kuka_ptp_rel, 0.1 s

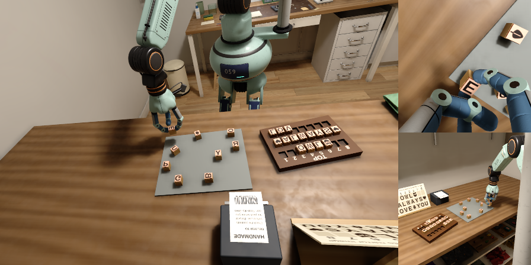R joints 12 44 81 2 48 -41, 561 -125 886, 0 1 -100, 89 46 0, 30, tips 0 28 103, 18 10 147, -17 9 147. Torso joints 289. Camera 1024 230 1356, -64 -35 -68, -32 93 -17

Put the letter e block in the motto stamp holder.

PTP_REL {A1 -2.20, A2 -1.45, A3 2.10, A4 -0.32, A5 -0.76, A6 -3.00}
GRIP(14.2)
